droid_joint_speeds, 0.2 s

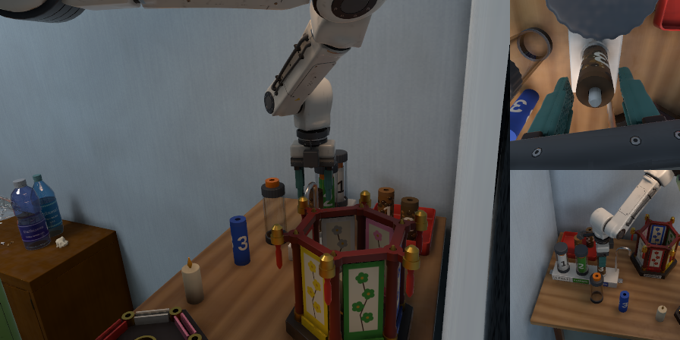R joints -20 89 -126 106 78 -56 -142, 576 423 143, 0 0 -100, 100 2 0, 52. Torso joints 589. Base. Camera 701 -395 490, -29 90 -32, 96 28 -9

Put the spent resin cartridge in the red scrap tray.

[-0.02, 0.01, -0.04, -0.02, 0.01, 0.04, 0.00, 0.45, -0.003, 0.000, 0.000, 0.00]
